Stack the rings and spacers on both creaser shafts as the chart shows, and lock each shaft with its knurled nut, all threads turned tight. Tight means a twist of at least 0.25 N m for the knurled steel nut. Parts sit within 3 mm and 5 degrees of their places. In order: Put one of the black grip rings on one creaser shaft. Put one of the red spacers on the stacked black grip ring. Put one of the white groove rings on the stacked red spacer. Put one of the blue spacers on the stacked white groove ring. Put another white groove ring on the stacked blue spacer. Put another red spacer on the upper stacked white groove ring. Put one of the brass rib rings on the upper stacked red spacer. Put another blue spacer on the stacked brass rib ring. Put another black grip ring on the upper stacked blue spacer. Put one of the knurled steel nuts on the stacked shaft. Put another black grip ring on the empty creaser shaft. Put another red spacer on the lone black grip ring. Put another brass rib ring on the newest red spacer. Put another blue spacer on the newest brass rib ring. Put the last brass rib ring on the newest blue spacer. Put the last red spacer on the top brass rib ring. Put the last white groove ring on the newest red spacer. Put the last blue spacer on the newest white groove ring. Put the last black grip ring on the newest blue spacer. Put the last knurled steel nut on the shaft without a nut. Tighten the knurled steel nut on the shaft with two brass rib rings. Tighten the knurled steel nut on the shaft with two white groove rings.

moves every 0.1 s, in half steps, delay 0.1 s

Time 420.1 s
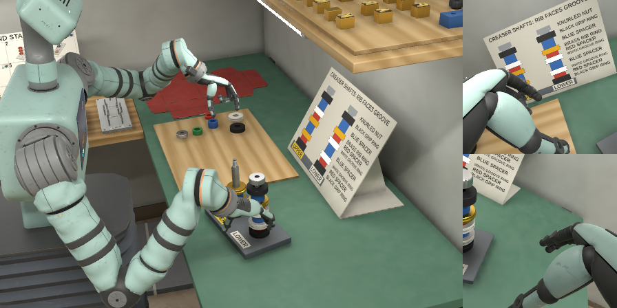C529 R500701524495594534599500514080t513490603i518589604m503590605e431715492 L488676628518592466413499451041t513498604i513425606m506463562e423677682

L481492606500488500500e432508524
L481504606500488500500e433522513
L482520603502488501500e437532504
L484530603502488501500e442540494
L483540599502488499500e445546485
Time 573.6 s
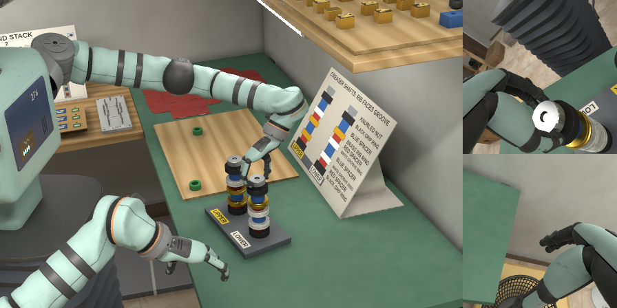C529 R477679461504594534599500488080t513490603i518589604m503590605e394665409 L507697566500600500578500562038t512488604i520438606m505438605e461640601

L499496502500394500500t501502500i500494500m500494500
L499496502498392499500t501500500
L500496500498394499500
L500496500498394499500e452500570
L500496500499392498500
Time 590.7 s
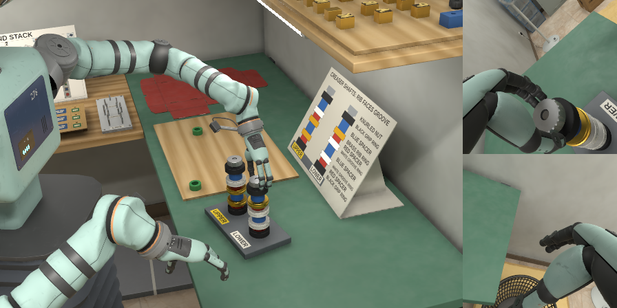C529 R476679461504594534599500488080t513490603i518589604m503590605e394665409 L508698566499600502447498585046t513490604i520432605m505432605e445639634

L498496499498404501500
L501494502499406498500
L502494501499420496500
L501496502499442498500
L499498502502468499500
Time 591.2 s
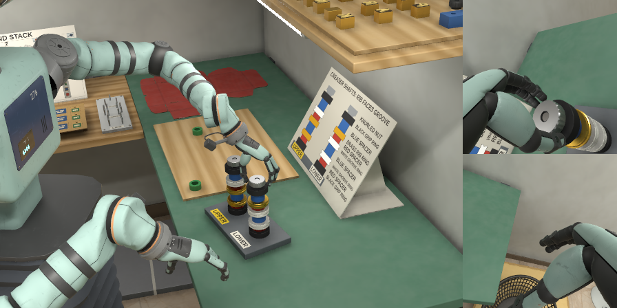C529 R476679461504594534599500488080t513490603i518589604m503590605e394665409 L508698566500600499402500519046t513490604i520432605m505432605e445640634

L498498501
L498496499500498500500
L498496501
Lt500497500i500503500m500503500
L498498501500502500500t500495500i500505500m500505500
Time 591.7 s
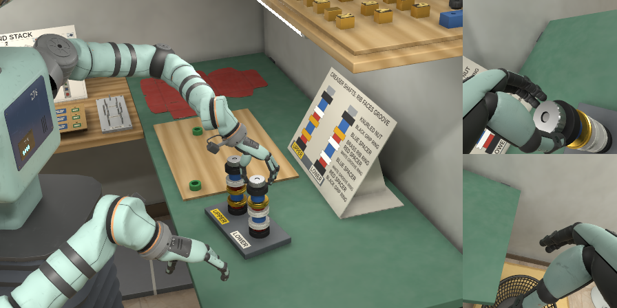C529 R476679461504594534599500488080t513490603i518589604m503590605e394665409 L508698566500600500400500509046t513490604i520432605m505432605e446641632

Lt500495500i500505500m500505500
Lt500501500i500505500m500505500
Lt500501500i500505500m500505500
Li500504500m500505500
Li500505500m500505500
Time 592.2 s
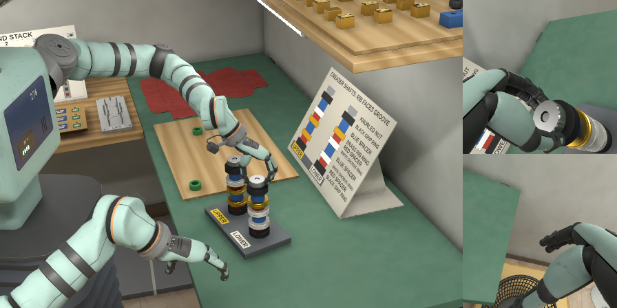C529 R476679461504594534599500488080t513490603i518589604m503590605e394665409 L508698566500600500401500510037t513489604i520439605m505439605e446641632

Lt500499500i500501500m500501500
L496496501500504500500t501488499i500504499m500504498
L496496499500524500500t502478496i499508498m500508497
L498498499500546500500t502473494i498512497m500512496
L496498499500570500500m500512496
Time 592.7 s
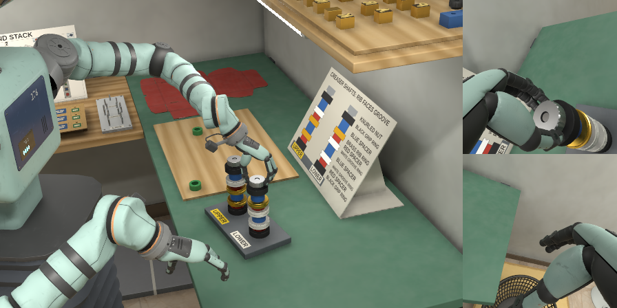C529 R477679461504594534599500488080t513490603i518589604m503590605e394665409 L508698566499600500403499523033t513486604i520441605m505441605e445641633

L496498499500590500500t502474493i499514496m499513495
L496498499498590501500i499515496m499514495
L496498499498582501500t501475493
L496498499499576498500
L496498499499568498500
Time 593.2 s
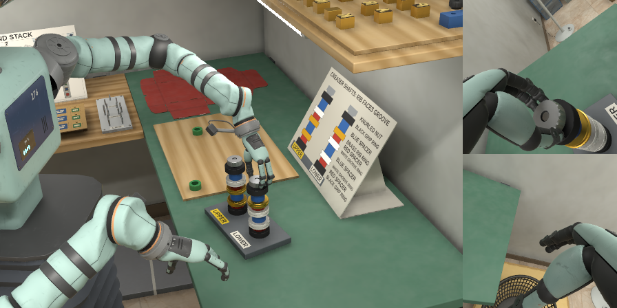C529 R477679461504594534599500488080t513490603i518589604m503590605e394665409 L508698566499600500447500585032t514485604i520440605m504442605e445635635

L496498499500560500500
L496498499500554500500
L494496500500548500500
L494496502500542500500t498474493
L494498502500538500500
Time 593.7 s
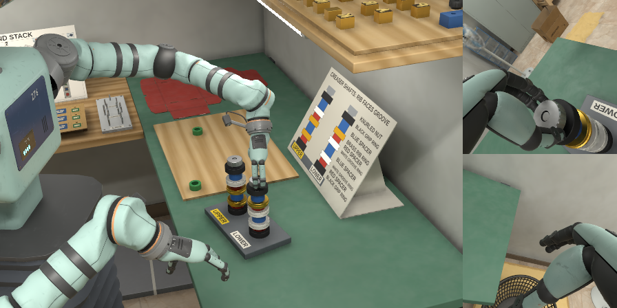C529 R477679461504594534599500488080t513490603i518589604m503590605e394665409 L507698565500600500497500600032t515485604i520440605m504442605e449640629

L494496502500536500500
L494496502499536498500t496475493
L494498502501536498500
L494496502502534499500
L495496504502536499500
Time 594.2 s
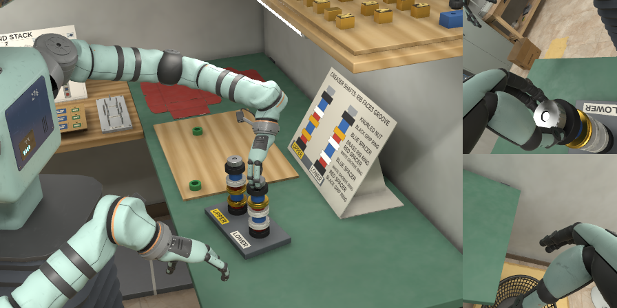C529 R477679461504594534599500488080t513490603i518589604m503590605e394665409 L507698565500600499530501595032t515485604i520440605m504442605e453642621

L495498504502536499500
L495496504502536499500t494475493m501512496
L493496504500536500500
L493496506500536500500
L495498506502536499500
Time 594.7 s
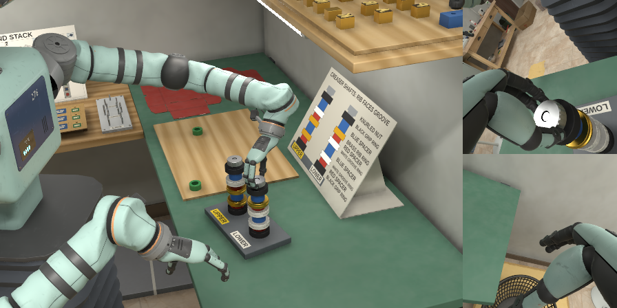C529 R477679460504594534599500488080t513490603i518589604m503590605e394665409 L507698565500600499559501581031t516485604i520440605m504443605e457642612

L495498504504536499500
L495496506502530499500t492475493
L495496506502522499500
L495498506502514499500
hold
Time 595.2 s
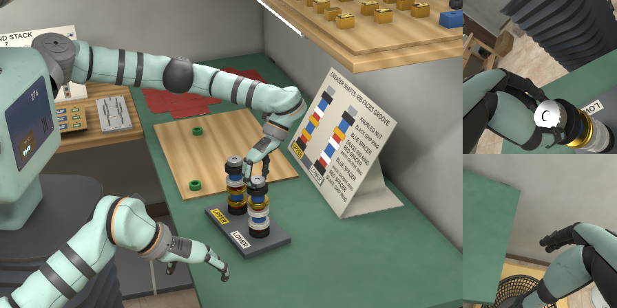C529 R477679460504594534599500488080t513490603i518589604m503590605e394665409 L507698565500600499577501564031t516486605i520440605m503443605e460641604

Lt490474492m502511495
hold
Lt495481496i499511498m501508497
L495498506502502499500t497493499i500504499m500503499
L495498506502498499500t500501500i500499500m499500500
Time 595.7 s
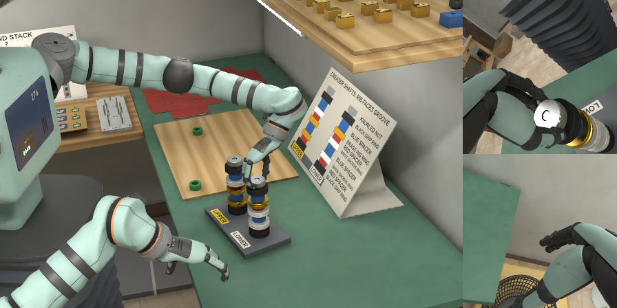C529 R477679460504594534599500488080t513490603i518589604m503590605e394665409 L507698565499600499578501563032t516486605i520440606m504443605e460641603

L495498506502484499500t500501500i500499500m500499500
L497498505502468499500t499502500i500498500m500498500
L499498504502450499500t500502500i500498500m500498500
L499498504502434499500t500504500i500494500m500493500
L499496502500426500500t498504500i499494500m501489500
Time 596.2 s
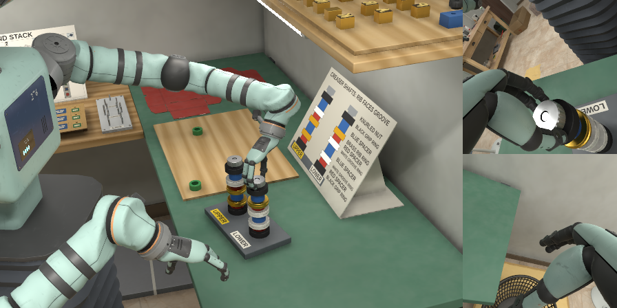C529 R476679461504594534599500488080t513490603i518589604m503590605e394665409 L507698565500600500555500583038t516489605i521437606m503440606e458642610

L499496502500428500500t497501500m502492500
L498496501499440498500i500498500m502497500
L500496500499454498500t498498500
L500498500498476501500
L498498501498492501500
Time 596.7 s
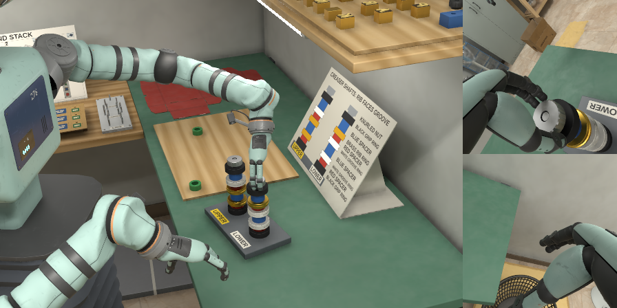C529 R476679461504594534599500488080t513490603i518589604m503590605e394665409 L507698566500600500504500600046t513490605i520432606m505431606e450643626

hold
hold
L496496501500502500500t500497500i500503500m500503500
Lt500495500i500505500m500505500
Li500505500m500506500
Lt500495500i500506500m500506500
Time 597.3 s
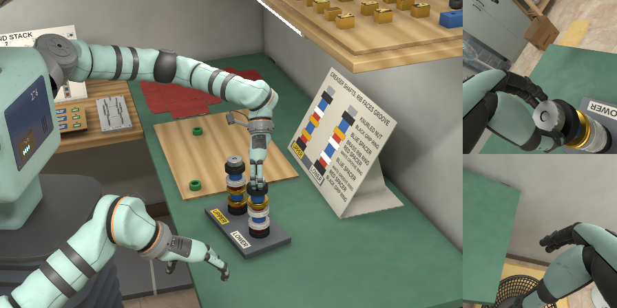C529 R477679461504594534599500488080t513490603i518589604m503590605e394665409 L507698566500600500503500600041t513488605i520434606m505434606e449643627

L498498499t500501500i500506500m500506500
Li500501500m500503500
Lt501490498i499505499m500504498
Lt502478495i499508498m500507497
Lt502471492i498512497m500511496
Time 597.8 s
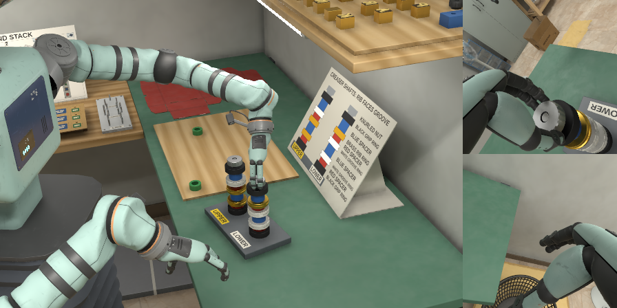C529 R477679461504594534599500488080t513490603i518589604m503590605e394665409 L507698565500600500503500600035t513487605i520439606m505440606e449643626

hold
Li498514496m500512496
L498496499502502499500
L498496499502508499500
L498496501500514500500
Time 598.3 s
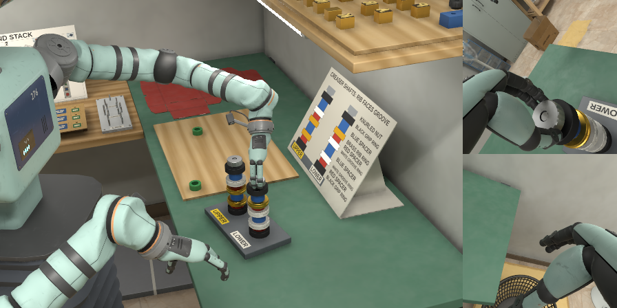C529 R477679461504594534599500488080t513490603i518589604m503590605e394665409 L507698566500600500504500600032t512485604i520440605m505440605e450643626

L498496501498524501500
L496496501500532500500
L494496500499534498500
L494496502499534498500
L494496502500534500500t495473492
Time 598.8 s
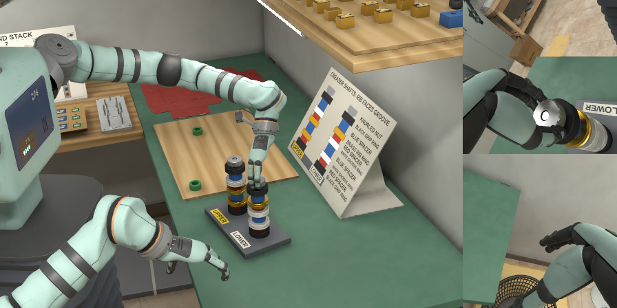C529 R477679461504594534599500488080t513490603i518589604m503590605e394665409 L507698565500600500527500596032t517484604i519439605m504441605e453643621

L494496502502534499500
L492496502502536499500t491474492
L494496502500536500500
L498496501500530500500t490474492i500513497
L498496501500522500500t488474492
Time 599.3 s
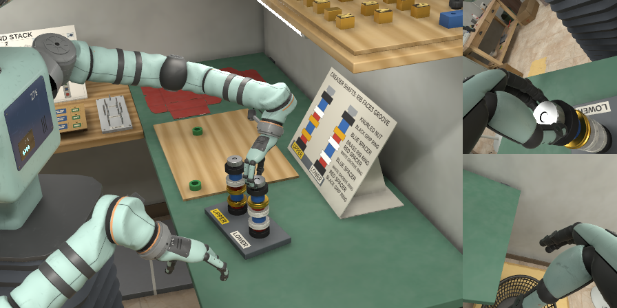C529 R476679461504594534599500488080t513490603i518589604m503590605e394665409 L507698566500600500555500583030t520483604i519440605m504441605e457643612

hold
Lt486475492i499512497m501512496
L500496500502504499500
Lt485475491i499511497
hold
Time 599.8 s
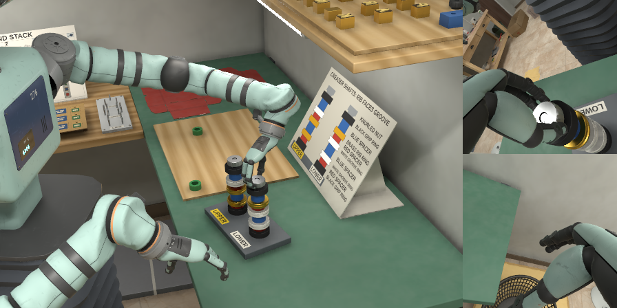C529 R476679461504594534599500488080t513490603i518589604m503590605e394665409 L506698566500600500563500578029t521482604i521441605m504440605e458642610

Lt490481495i499508498m501510497
L499496498500500500500t495494499i499503499m501503499
L499496498500496500500t500501500i499499500m500499500
L499496498500484500500t499501500i500499500
L499498498500468500500t499502500i500498500m500498500
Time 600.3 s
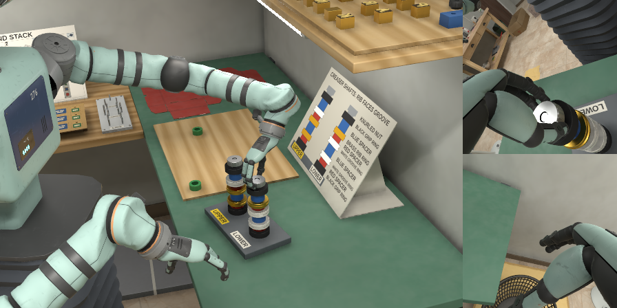C529 R477679461504594534599500488080t513490603i518589604m503590605e394665409 L507698566500600500560500580032t522484604i521440605m504439605e458642610

L500496500500450500500t499502500i500498500m500498500
L498498501500436500500t497504500i499495500m500494500
L498498501499430498500t494510500i499490500m501490500
L499496502499430498500t492516499i499485500m501485500
L498496501498442501500t494514500i499486500m501486500
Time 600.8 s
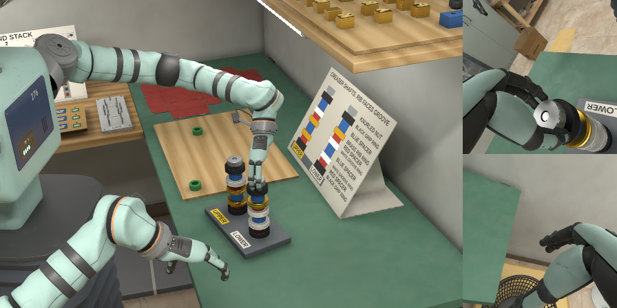C529 R477679461504594534599500488080t513490603i518589604m503590605e394665409 L507698565500600501510499600048t518492605i521431605m504431606e451644623

L498494501498456501500t497508500e484488530
L498484501500476500500t499502500
L498470501
L498448499
L491430498
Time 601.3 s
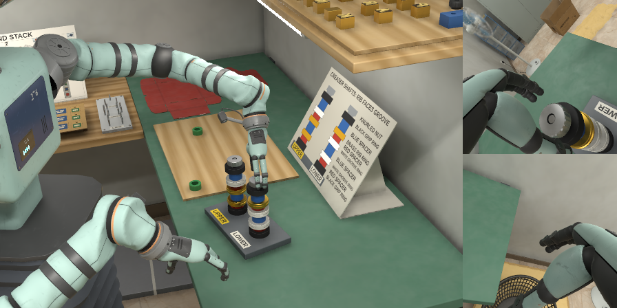C529 R477679461504594534599500488080t513490603i518589604m503590605e394665409 L507693566500600500482500598070t513502604i520420605m505419606e447641631

L474436497
L452452493
L428466488
L410478485
L408482485
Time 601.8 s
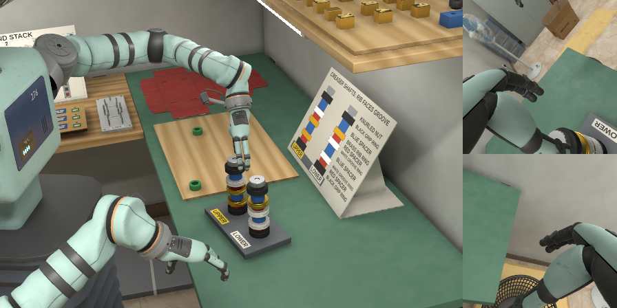C529 R476679461504594534599500488080t513490603i518589604m503590605e394665409 L495680563500600500482500598070t513502604i520420605m505419606e444632638

L414484486
L436488489
L460494493
L482496495
L494498500
